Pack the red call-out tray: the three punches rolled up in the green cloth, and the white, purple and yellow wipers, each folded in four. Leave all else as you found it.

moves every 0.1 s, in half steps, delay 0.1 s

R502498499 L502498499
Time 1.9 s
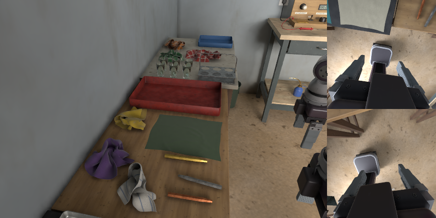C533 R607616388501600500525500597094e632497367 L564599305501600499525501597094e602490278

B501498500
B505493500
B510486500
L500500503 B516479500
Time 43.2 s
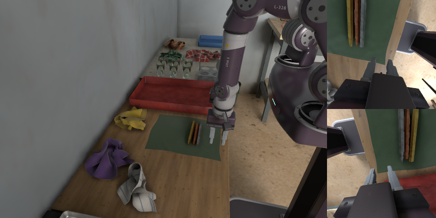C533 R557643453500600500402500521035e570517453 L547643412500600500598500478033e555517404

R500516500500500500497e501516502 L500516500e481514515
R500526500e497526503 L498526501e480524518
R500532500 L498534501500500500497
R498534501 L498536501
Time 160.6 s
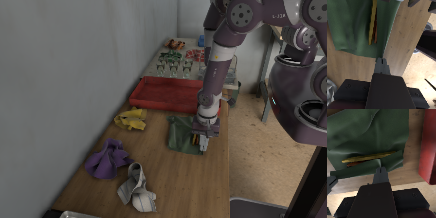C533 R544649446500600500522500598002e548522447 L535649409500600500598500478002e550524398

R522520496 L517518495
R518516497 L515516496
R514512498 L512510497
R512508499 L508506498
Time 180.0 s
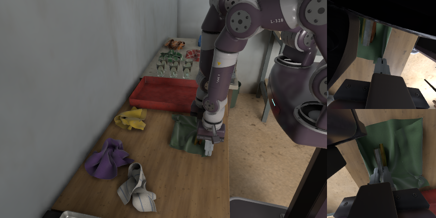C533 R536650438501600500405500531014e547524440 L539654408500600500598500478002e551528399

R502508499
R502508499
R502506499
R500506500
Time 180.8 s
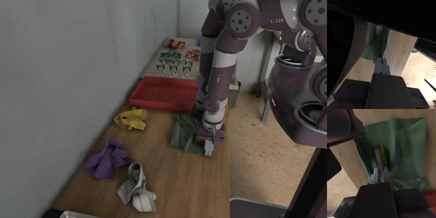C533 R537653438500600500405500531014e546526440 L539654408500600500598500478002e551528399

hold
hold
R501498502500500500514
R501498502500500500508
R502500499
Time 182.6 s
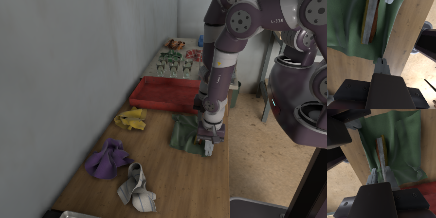C533 R540645444500600500405500530026e549518446 L539654408500600500598500478002e551528399

R532494550502498499500
R524494535502498499500
R513496517
R505498505
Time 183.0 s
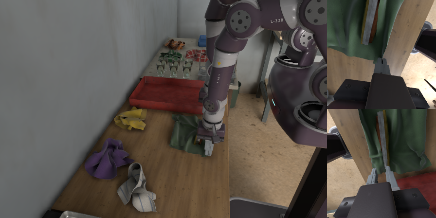C533 R546644454500600500404500529026e550517455 L539654408500600500598500478002e551528399

hold
Re532504502
hold
hold
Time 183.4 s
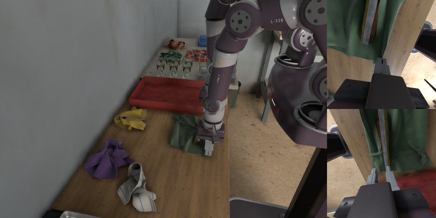C533 R547644456500600500404500528026e550516456 L539654408500600500598500478002e551528399

R507508504
R511516510500502500497
R514526515
R517532516500502500500
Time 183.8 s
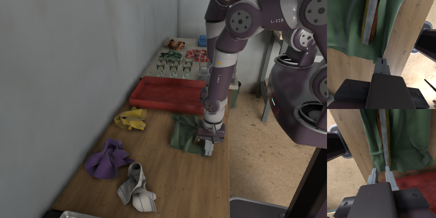C533 R548645457500600500404500529023e549518457 L539654408500600500598500478002e551528399

R514534513
R508530506
R504522501
R504514499
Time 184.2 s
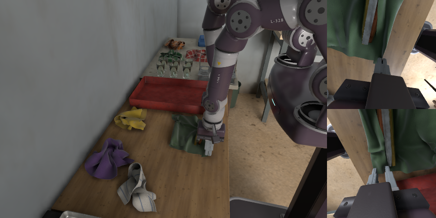C533 R550652459500600500405501530023e546526460 L539654408500600500598500478002e551528399

R502506499
hold
hold
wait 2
R501500498
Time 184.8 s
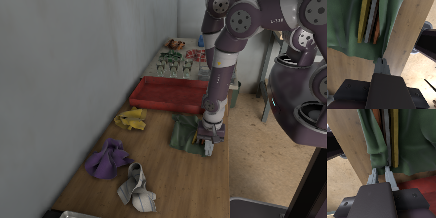C533 R550655460500600500405500530023e546528460 L539654408500600500598500478002e551528399

R501502498
hold
R500502500
hold
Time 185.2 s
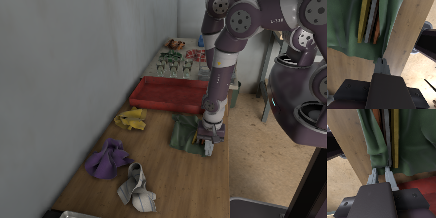C533 R550655459500600500405500530023e545528460 L539654408500600500598500478002e551528399

R502500499
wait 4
R502500499
hold
R502502499
hold
hold
R502500499
hold
hold
hold
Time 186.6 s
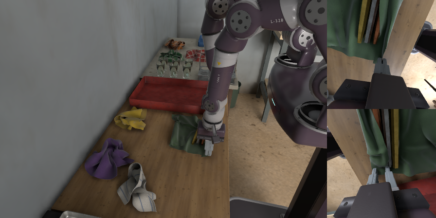C533 R550656459500600500405500530023e545529460 L539654408500600500598500478002e551528399

R502502499
hold
R502500499
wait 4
R502502499500500500496
R500502500
R500500500
hold
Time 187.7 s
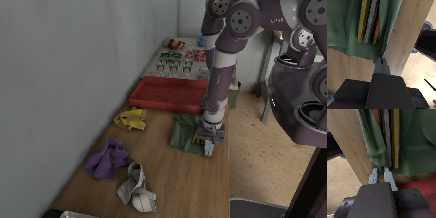C533 R550656459500600500405500530019e545529460 L539654408500600500598500478002e551528399

hold
hold
hold
R502502499
hold
R500500500
hold
hold
hold
hold
R502502499
hold
R502500499
hold
hold
hold
hold
hold
R502502499
hold
hold
R502500499
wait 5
R502502499
hold
R502500499
hold
hold
hold
hold
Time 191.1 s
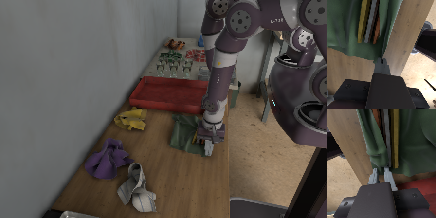C533 R550656459500600500405500530019e545529460 L539654408500600500598500478002e551528399

hold
hold
hold
hold
R502502499
hold
R502500499
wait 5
R500502500500500500495
hold
R500500500
R500500500500500500497
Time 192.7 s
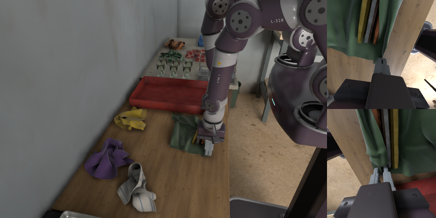C533 R550656459500600500405500530015e545529460 L539654408500600500598500478002e551528399

R500500500500500500493
hold
R502500499501500502495
hold
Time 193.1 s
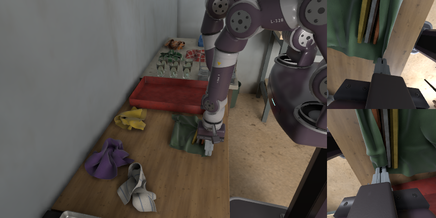C533 R550656460501600500405501530005e545529460 L539654408500600500598500478002e551528399

R500502500
R500500500
hold
hold
R500500500
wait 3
R501498498 L502496499
R501494498 L502494499
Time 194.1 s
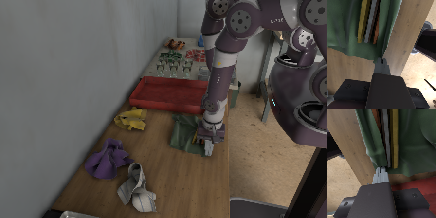C533 R550656460500600500405500530002e545529460 L539654408500600500598500478002e551528399

R506488498 L502490499
R508482498 L500486500
R506476498500502500500 L498482501
R503474497 L496480501
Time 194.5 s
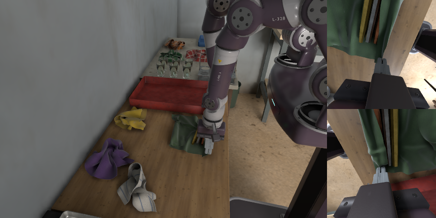C533 R551653459500600500405500530002e546527460 L539652408500600500598500478002e552526399

R499474498 L490478503
R492476502 L486480504
R486480504 L482484503
R483486505 L478486504
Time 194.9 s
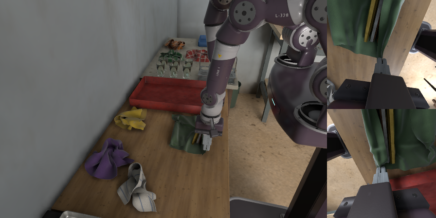C533 R550648460500600500405500531002e548521460 L537648409500600500598500478002e552523397

R481492505 L476492504
R477496506 L476498504
R474500505 L476502504501500502500
R478504504 L477504506
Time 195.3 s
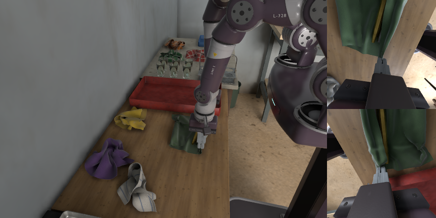C533 R545647461500600500405500531002e549519461 L531647410500600500598500478002e550523397

R478508504 L477508506
R478512504 L479512506
R482512503 L481512505
R486510504 L484510502
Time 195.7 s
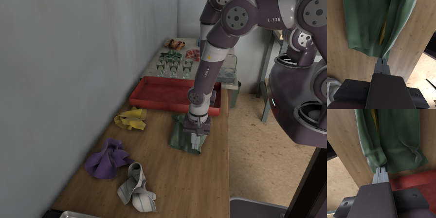C533 R540649462500600500405500531002e548522461 L526649411500600500598500478002e547526397

R490506503 L488506501
R494504502 L494504502
hold
hold
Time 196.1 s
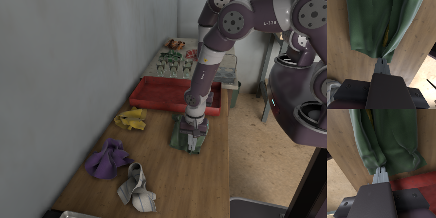C533 R538651462500600500405500531002e547524462 L524651412500600500598500478002e546528397

hold
hold
hold
hold
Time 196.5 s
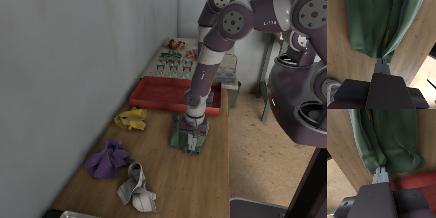C533 R538651462500600500405500531002e547524462 L524651412500600500598500478002e546528397

hold
hold
hold
hold
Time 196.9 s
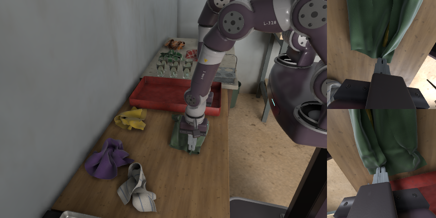C533 R538651462500600500405500531002e547524462 L524651412500600500598500478002e546528397

hold
hold
hold
hold
hold
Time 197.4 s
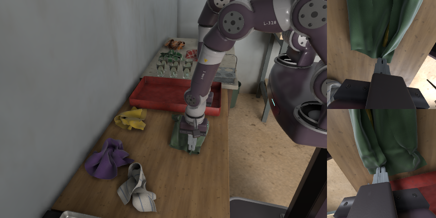C533 R538651462500600500405500531002e547524462 L524651412500600500598500478002e546528397

hold
hold
hold
hold
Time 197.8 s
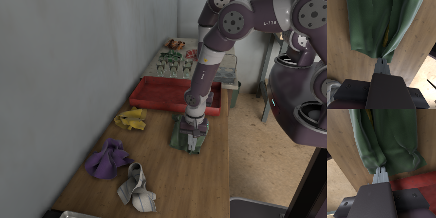C533 R538651462500600500405500531002e547524462 L524651412500600500598500478002e546528397

hold
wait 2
R500494500 L499494498
R501488502 L499490496
R501482504 L501486496
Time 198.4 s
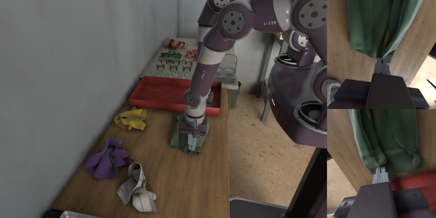C533 R538650462500600500405500531002e547524462 L524650412500600500598500478002e546528397

R502480506 L500484494
R498484507 L497486495
R494490508 L493490496
R487498507 L491496498
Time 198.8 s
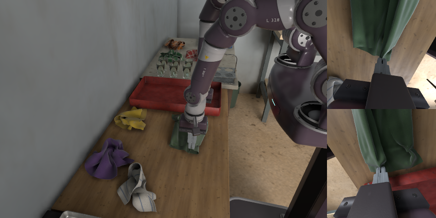C533 R537647464500600500405500531002e548520463 L523648411500600500598500478002e546526396

R485504506 L489502499
R487506505 L489504499
R489502505 L491502498
hold
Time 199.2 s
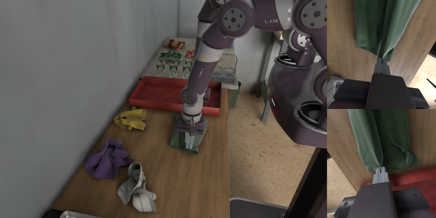C533 R534648465500600500405500531002e548522464 L521648411500600500598500478002e545526396

hold
hold
hold
R500502500 L502502499
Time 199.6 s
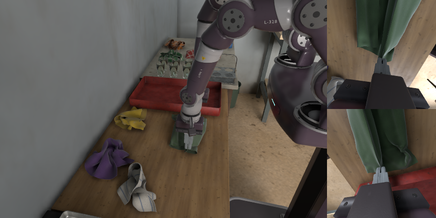C533 R534648466500600500405500531002e548522464 L520648411500600500598500478002e545527396

R498506499500498500500 L500506500
R496510499 L501508502
R496514499 L501510502
R494514500 L501512502500502500500
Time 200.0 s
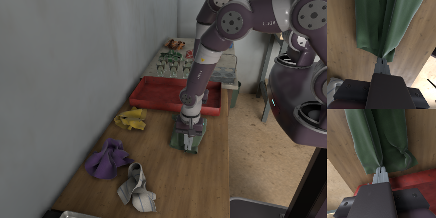C533 R533650466500600500405500530002e547523464 L520650411500600500598500478002e544528396

R494514500 L499512502
R496510499 L499508502
R498506501 L502504499
R500502500 L502502499
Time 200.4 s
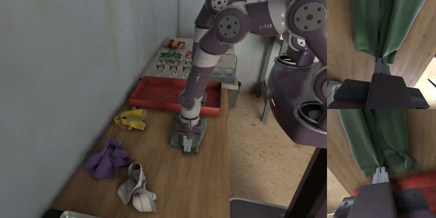C533 R531653466500600500405500530002e546527464 L520652412500600500597500478002e543530397

hold
hold
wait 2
R496498501500500500514 L496496501500498500514
R492496502502500499520 L492494500500498500520
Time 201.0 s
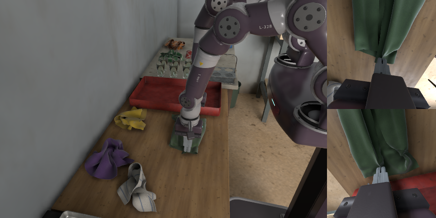C533 R531653466500600500405500530002e546527464 L520653412500600500597500478002e543531397

R492480502 L492480500
R492464500500500500504 L494466502500500500504
R490456501 L493458504
R484458502 L491460506
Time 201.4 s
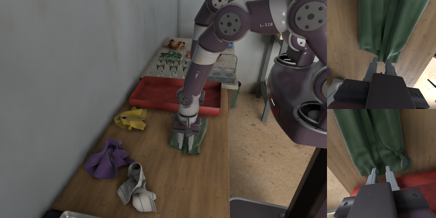C533 R529649466500600501405500530026e547524464 L518649412500600500598500479026e543528396

R466472505 L483472513
R448486505 L472486520
R440494508500498500500 L469494523
R444494507 L471494522
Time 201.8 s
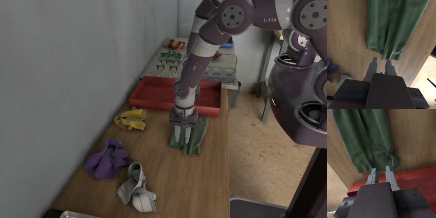C533 R522643467500600500405500530026e548521464 L514643415500600500598500479026e543525396

R468496504500498500500 L483494513
hold
hold
hold
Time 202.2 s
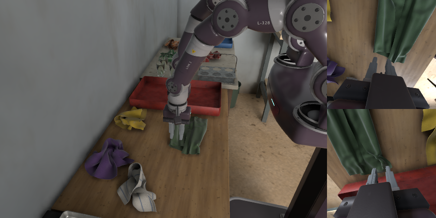C533 R514643468501600500404501528026e546523464 L509642418500600500598500479026e542526397

R499506502500498500500 L501506504502500499500
R494514508500496500500 L503514510
R490522515501494502500 L505524513
R489528520501492502500 L508528516501500502497
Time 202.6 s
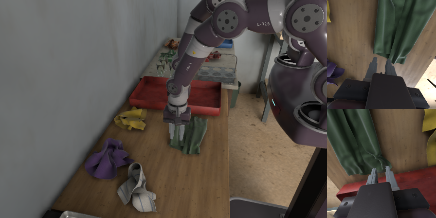C533 R513644469501600500404501527026e546525464 L509644419501600500598499479026e542528398

R490528517499494502500 L508530516501500502497
R495528512499496502500 L505530513
R498526507 L503528505
R499522502 L504526499
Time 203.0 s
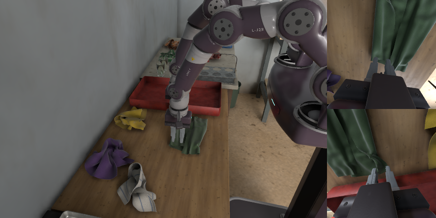C533 R511651473500600499403500522026e544532467 L510651422500600500598500479023e541534401

R502518499 L502520499
R501512498 L502514499
L502506499
R502500499
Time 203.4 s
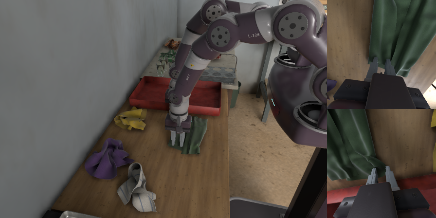C533 R511655473500600500403500522026e543536468 L511656422500600500598500479023e540538402

hold
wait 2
R502500499
R502502499
R502502499
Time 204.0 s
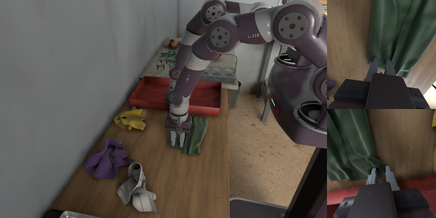C533 R511656473499600500403499522026e543536468 L511656422500600500598500479023e540538402

R501502498
R501502498
hold
hold
R502502499500498500495
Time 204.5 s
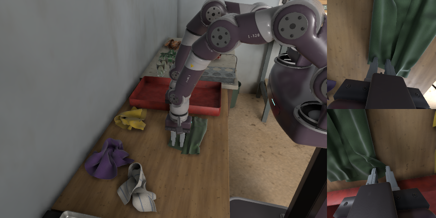C533 R511656473499600500403499522026e543537468 L511656422500600500598500479023e540538402

hold
R504502499500500500495
hold
R506502498500500500492
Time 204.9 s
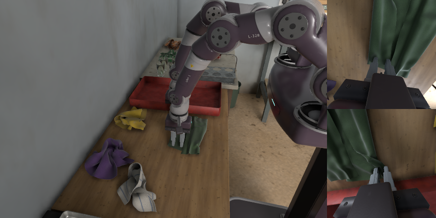C533 R511656473500600500402500521016e543537468 L511656422500600500598500479023e540538402

R506504498500500500492
R506502498
R508502498
hold
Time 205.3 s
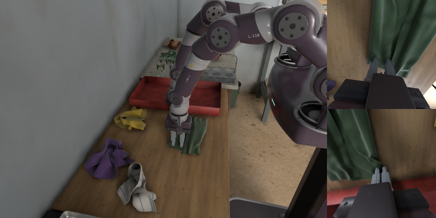C533 R511656473500600500402500522007e543536468 L511656422500600500598500479023e540538402

R506504498
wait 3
L502500499
L502502499
L502502499
